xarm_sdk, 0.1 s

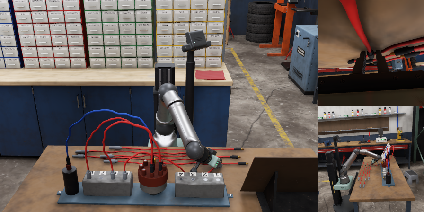R 467 257 15, -53 53 -66, -70 -71 0, 21. Base. Camera 1818 38 917, -91 -4 -41, -3 100 -2
arm.set_servo_cartesian([467.2, 256.7, 15.4, -179.9, 48.8, -44.7])
arm.set_gripper_position(166)
base.move(0.0, 0.0, 0.0)

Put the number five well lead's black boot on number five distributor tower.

arm.set_servo_cartesian([467.2, 256.7, 13.4, -179.9, 48.8, -44.6])
arm.set_gripper_position(4)
base.move(-0.1, 0.1, 0.0)
